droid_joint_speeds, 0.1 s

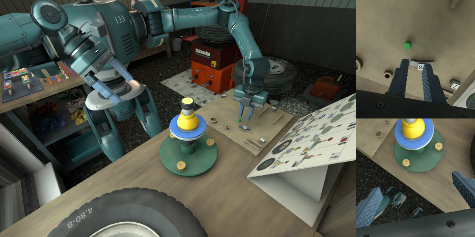R joints 101 45 -77 140 -92 74 -132, 327 -50 290, 33 42 -84, 78 -63 -1, 110. L joints 98 55 -120 88 -84 67 -44, 491 354 67, 0 0 -100, 96 29 0, 22. Torso joints 436. Base. Camera 767 -158 526, -63 41 -66, 59 80 -6

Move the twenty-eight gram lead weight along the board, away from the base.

[0.01, 0.00, 0.01, -0.01, 0.02, 0.00, -0.01, 0.00, -0.06, -0.20, 0.11, -0.25, 0.08, 0.07, 0.42, 0.80, -0.004, 0.000, 0.000, 0.00]
